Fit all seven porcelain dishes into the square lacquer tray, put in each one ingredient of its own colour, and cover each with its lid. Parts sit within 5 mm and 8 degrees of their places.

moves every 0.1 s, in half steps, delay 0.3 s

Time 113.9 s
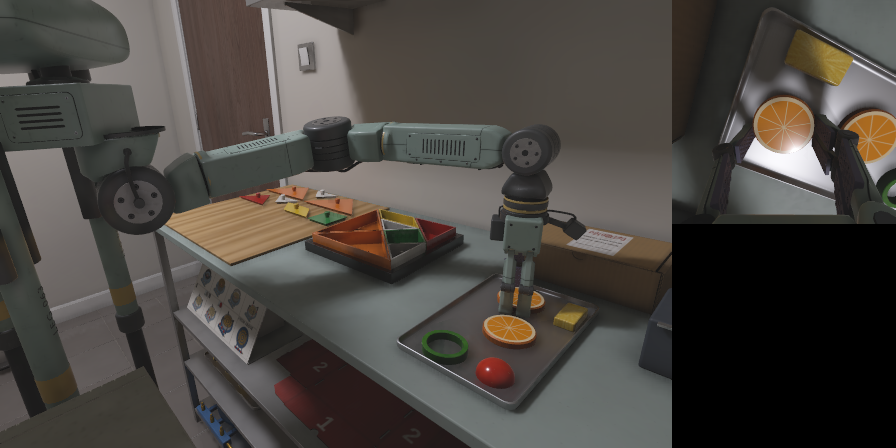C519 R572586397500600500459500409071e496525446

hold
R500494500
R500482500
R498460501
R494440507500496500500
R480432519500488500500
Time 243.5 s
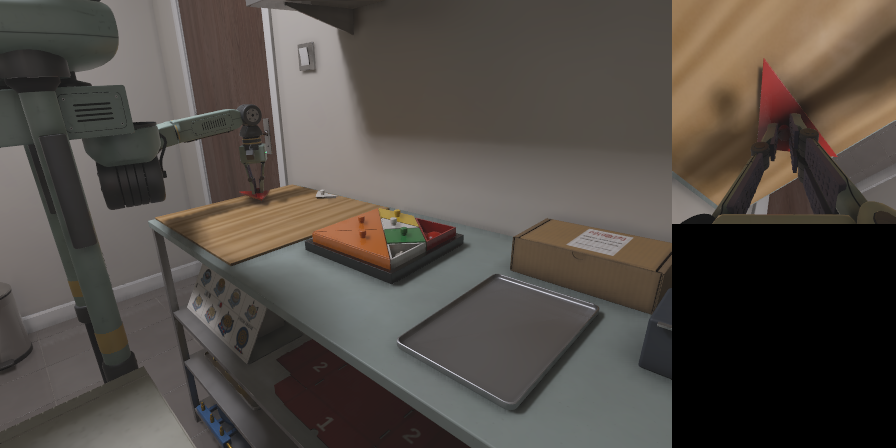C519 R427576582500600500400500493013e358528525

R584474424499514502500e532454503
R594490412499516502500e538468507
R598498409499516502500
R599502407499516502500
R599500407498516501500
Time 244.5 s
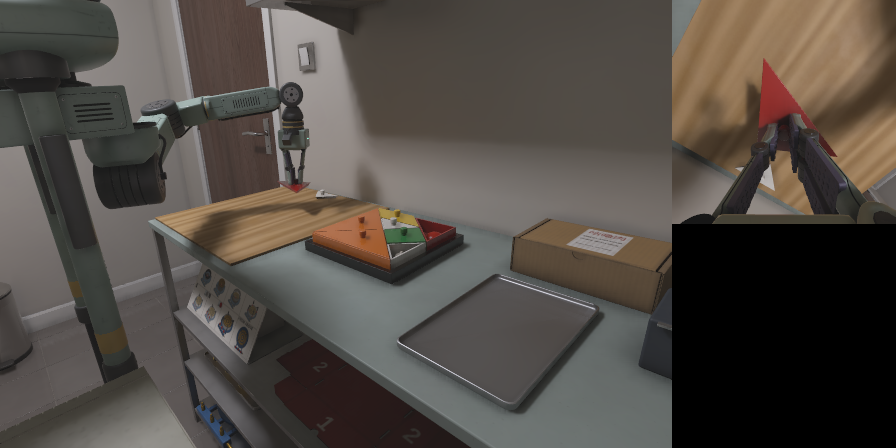C519 R468564544496600500402496518013e380514529

R601500408498516501500
R598500409500516500500
R598500409500518500500
R596498411499518502500
R598500409499516502500
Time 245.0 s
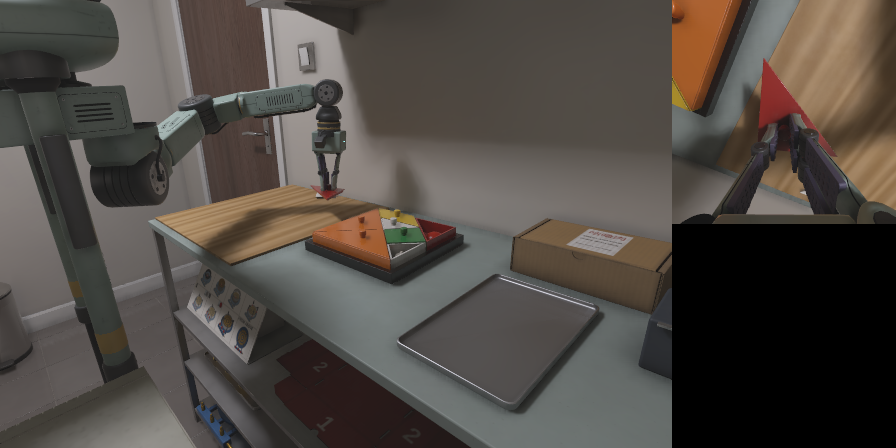C519 R495564520495600500405495532013e406512529

R598500411500516500500
R598500409498518499500
R598500409498518499500
R598500409500516500500
R598500411500516500500
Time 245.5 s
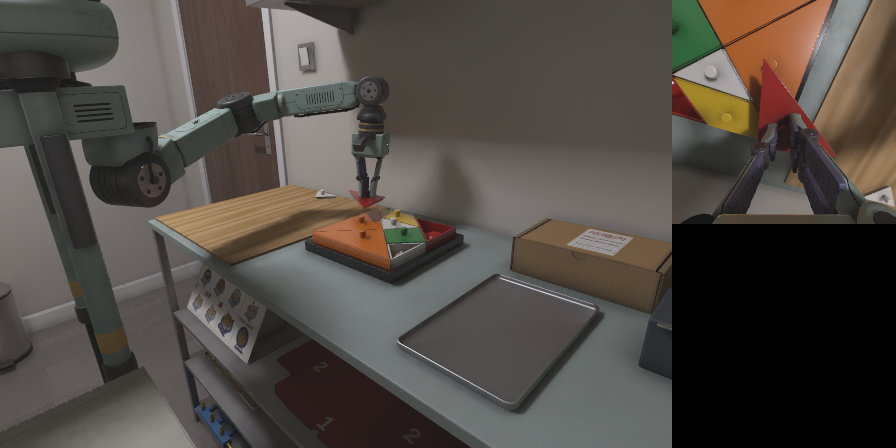C519 R520564496493600501412493547013e435512520

R593500414500516500500
R584504422498514499500
R567510438500512500500
R546520461500508500500
R524528482
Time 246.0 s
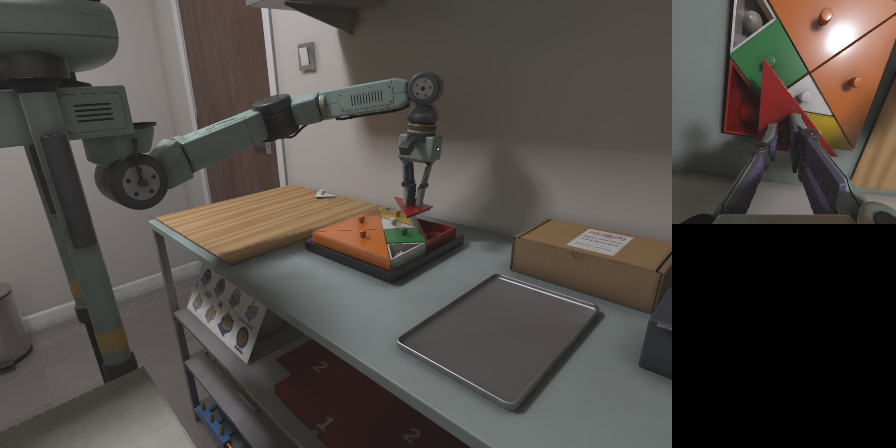C519 R543564474491600501419492558013e463514498

R509524498
R502514501
R499506502
hold
hold
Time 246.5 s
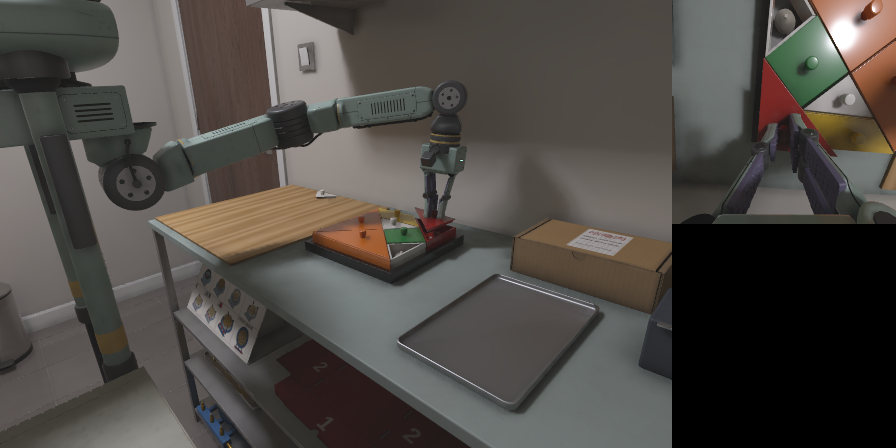C519 R554569465491600501423492563013e473518486

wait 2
R500502500500502500500
R500504500
R500508500
R500510500
R500510500
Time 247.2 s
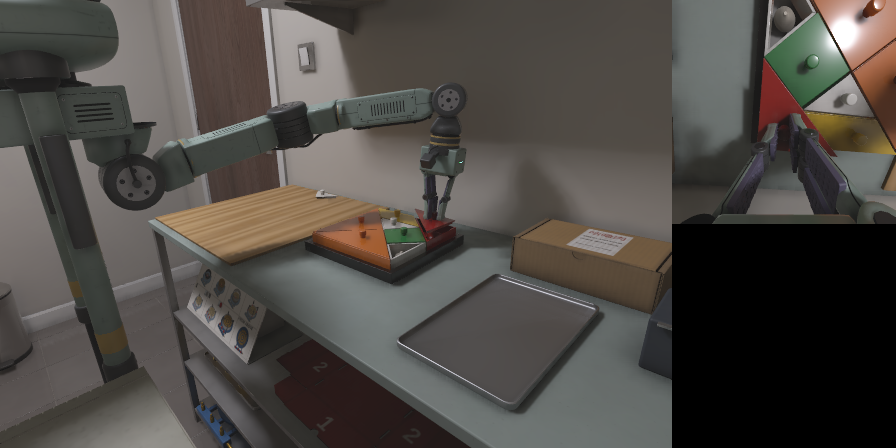C519 R554570465491600501423492563013e472518486

R500510500
R500508500
R502504501
R504500501501500498500
R504502499
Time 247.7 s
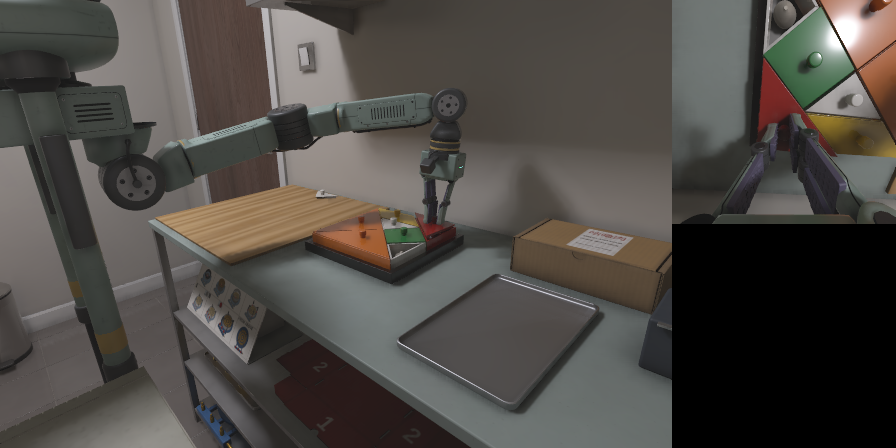C519 R554572465491600501423492564013e473520487

R502504501500500494500
R498508499499500487500
R494506500499500487500
R494504500500500492500
R498504499499500498500
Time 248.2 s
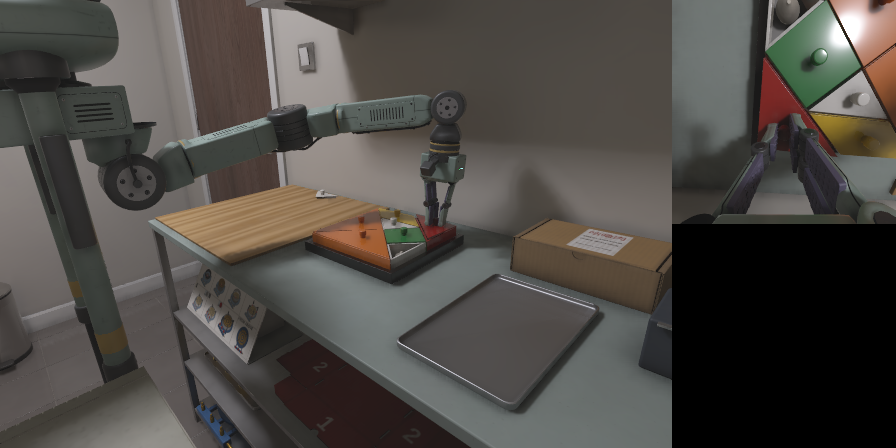C519 R555573465494600501423495564013e472520487

hold
R500502500
hold
R500502500500500500513
hold
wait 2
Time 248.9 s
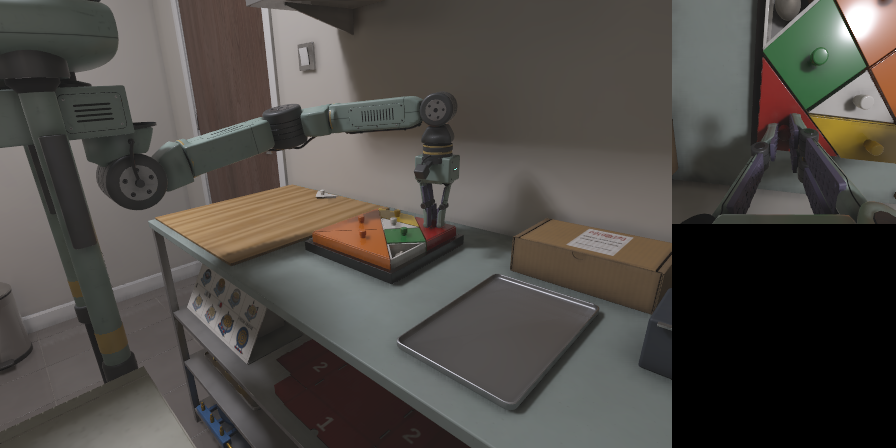C519 R554574465500600501423499564013e469520493

hold
hold
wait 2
R500492500
R500482500500500500508
R496468505500498500500
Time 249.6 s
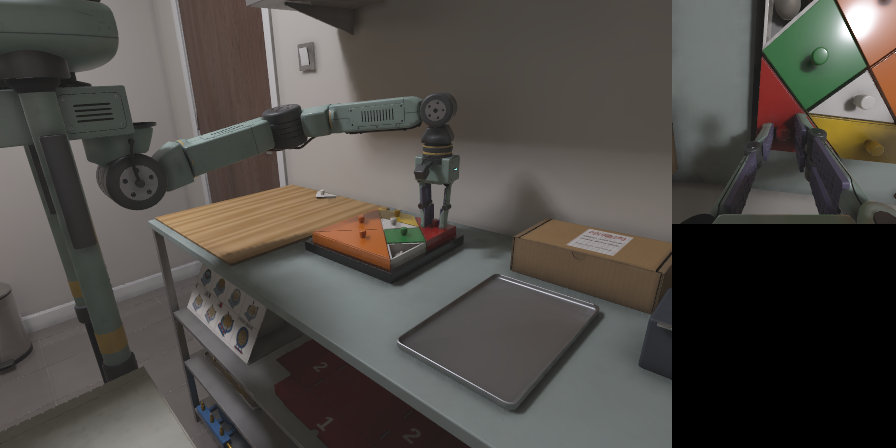C519 R554574465500600501423499564026e469520493

R492460514500496500500
R479470538500486500500
R462486562500476500500
R445496590500466500500
R436498609500458500500
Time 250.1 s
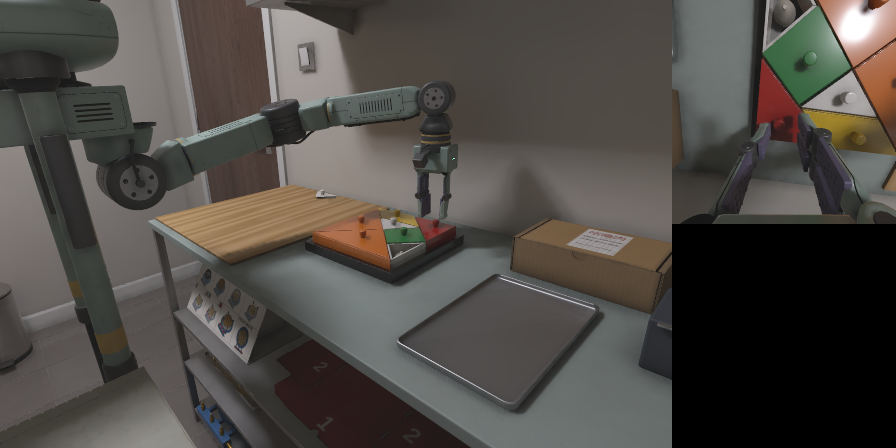C519 R553567467500600501421499562034e468517493

R432500616500454500500
R430500613499456502500
R430502613499456502500
R430502615500456500500
R430500615500456500500
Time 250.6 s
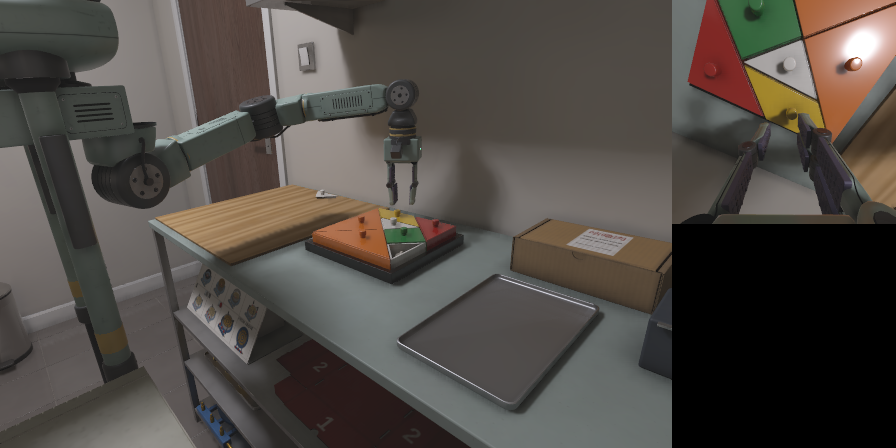C519 R537567492500600501405500531034e451515510

R432498616500456500500
R429500617499454502500
R430502613499456502500
R429500617500454500500
R431500618500454500500
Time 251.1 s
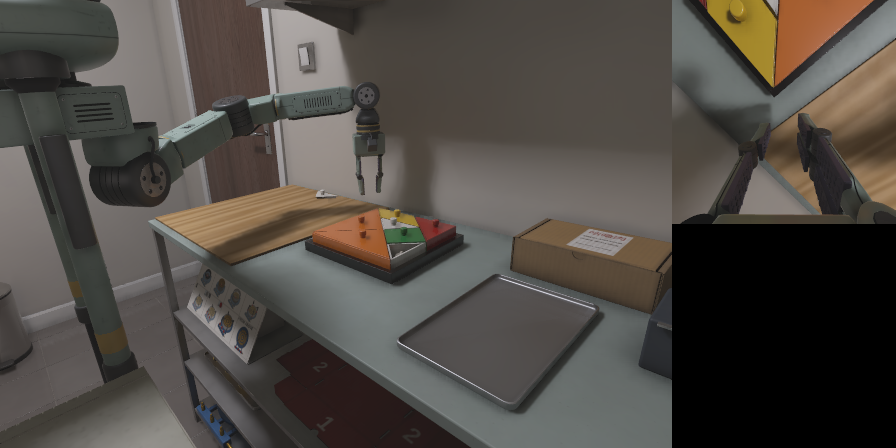C519 R520567520500600501400500495034e430514523

R432500616500456500500
R432500614500456500500
R430500615502456501500
R430502613502456501500
R438506601500462500500
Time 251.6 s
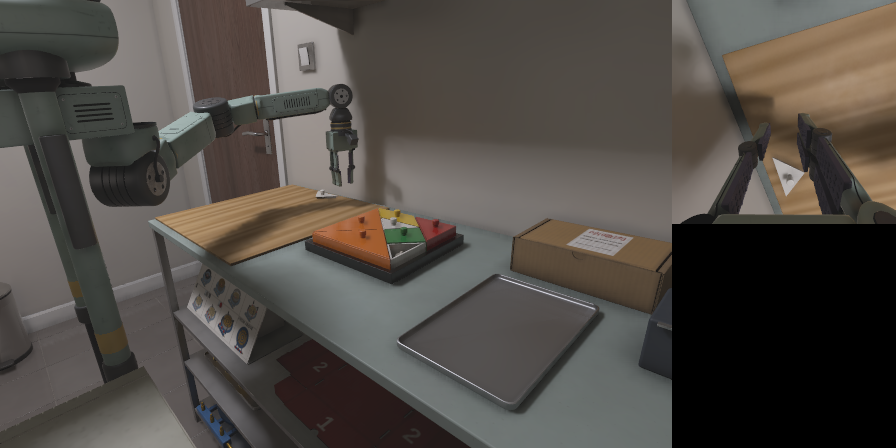C519 R500567553500600500412500452034e415514528

R452510580500468500500
R471520550502480501500
R484528527502490501500
R495526509
R499518504
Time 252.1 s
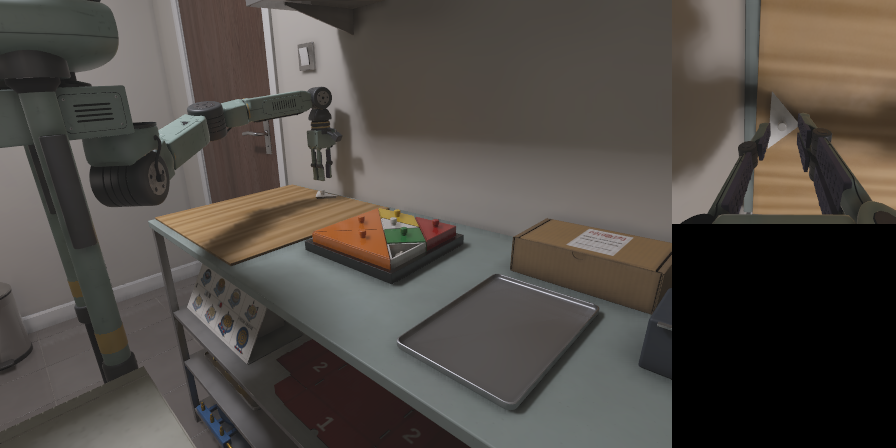C519 R485568579500600499434500425034e410516529

hold
hold
hold
hold
hold
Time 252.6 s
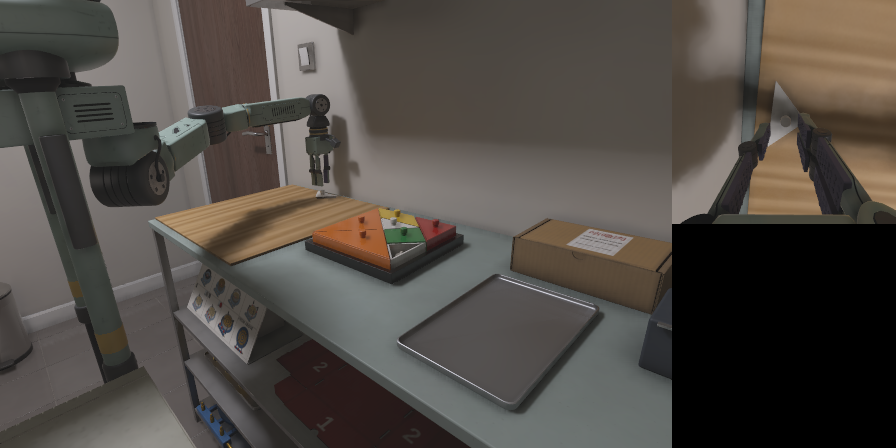C519 R484573581500600500436500423034e409519530

R501502498
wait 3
R500504500500498500500
R499508498
R499520498
R501528498
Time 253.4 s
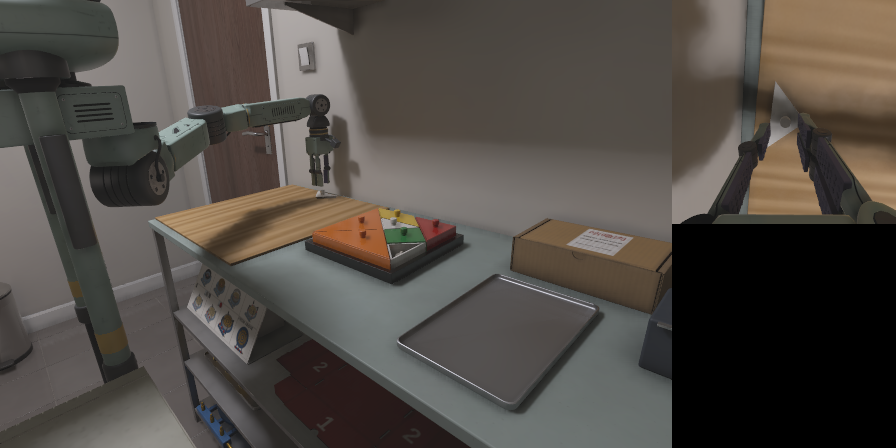C519 R484573581500600500436500423034e409519530

R500534500
R500532500
R500524500
R500514500
hold
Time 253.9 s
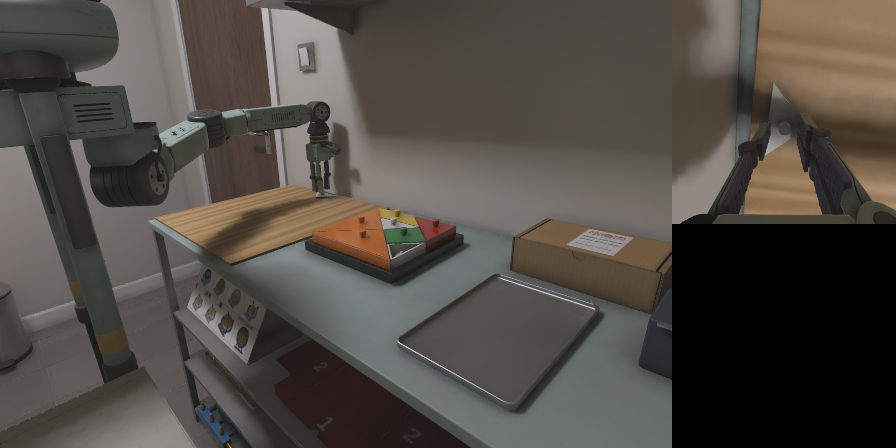C519 R484580581500600500437500423034e408521531

hold
hold
R500500500500500500466
hold
hold
hold
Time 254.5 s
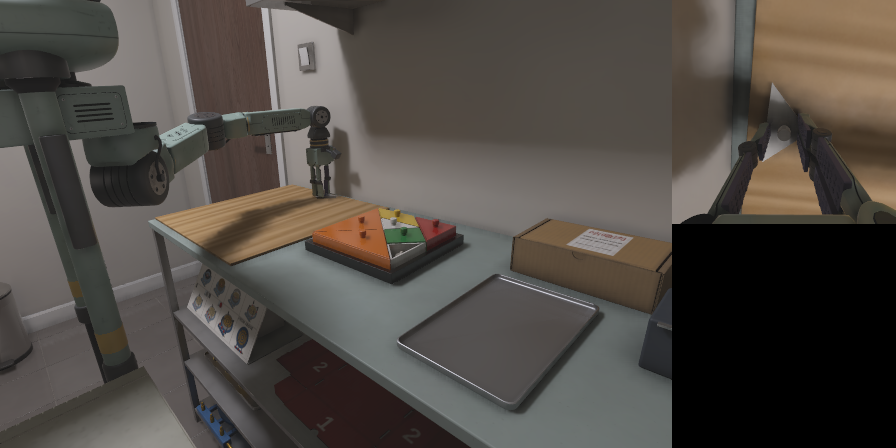C519 R483582581500600500436500423034e408523531

hold
hold
hold
hold
hold
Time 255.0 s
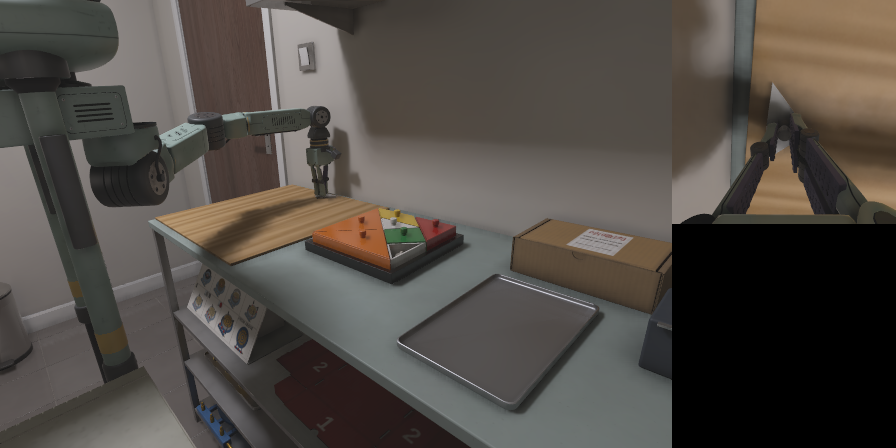C519 R483582581500600500436500423014e408523531

hold
hold
hold
R500492500
R500482500
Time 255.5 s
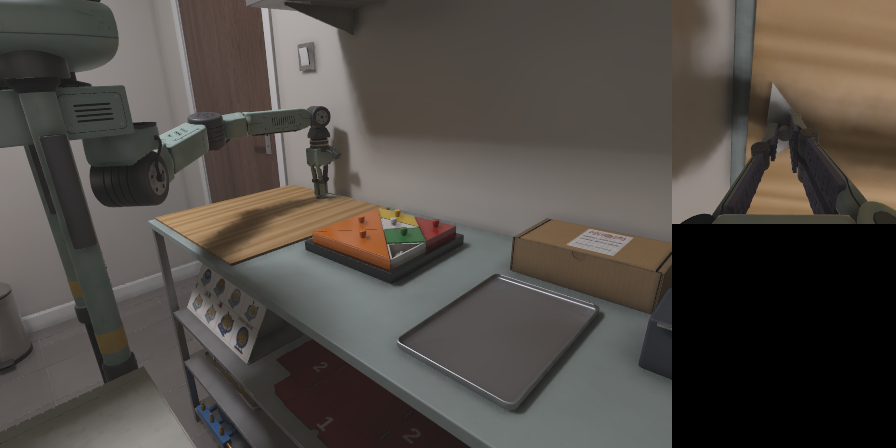C519 R483582581500600500436500423013e408523531

R501460498
R502442494
R507430477500506500500
R515432454498514499500
R525450426498524499500
R532472403498530499500
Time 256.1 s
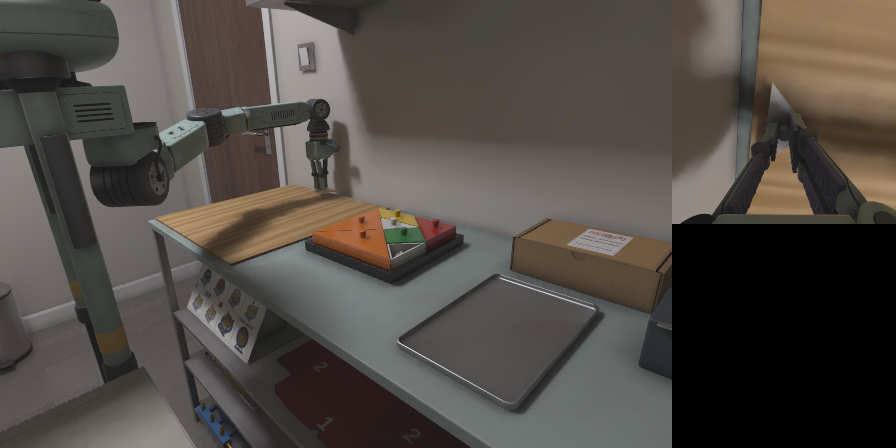C519 R484575580500600500437500423013e408519530

R537488386498536499500e487482496
R539496378497538497500e492488498
R539500378497538497500e499494498
R540502374497538497500e511496497
R540500374497538497500
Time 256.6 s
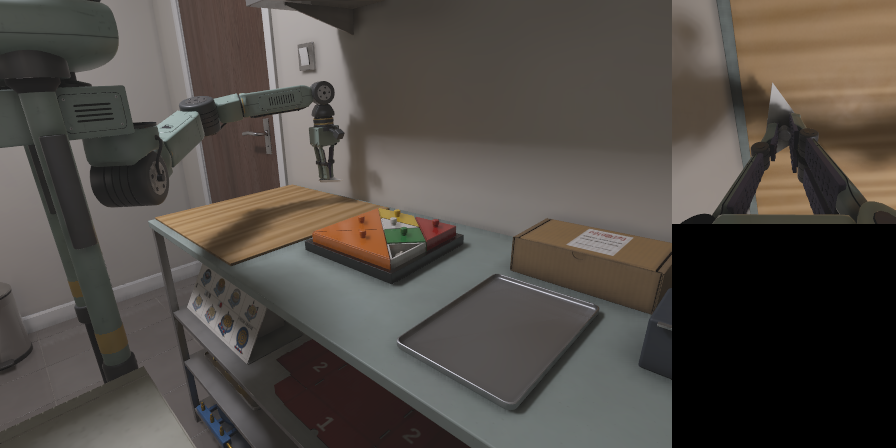C519 R490564560501600500421501439013e405512529

R542500375497540497500
R541500377497540497500
R539500376497538497500
R539500376497538495500
R538500380497538495500
